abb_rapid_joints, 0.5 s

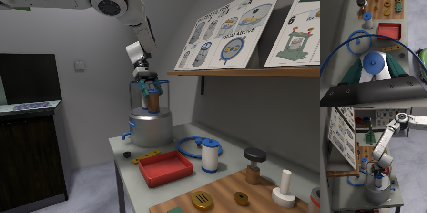R joints 31 90 -107 83 -112 98 136, 858 -37 231, 7 -57 -82, -99 -12 0, 66. Torso joints 521. Camera 522 -630 321, 52 83 -22, 84 -53 -3
MoveAbsJ [31.4,90.4,-106.8,82.9,-112.0,98.5,135.9], vmax, fine, tool0;
g_MoveTo 65.7;
Set_torso [520.9];

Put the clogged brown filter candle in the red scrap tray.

MoveAbsJ [31.4,90.4,-106.9,83.0,-112.1,98.5,136.1], vmax, fine, tool0;
g_MoveTo 41.3;
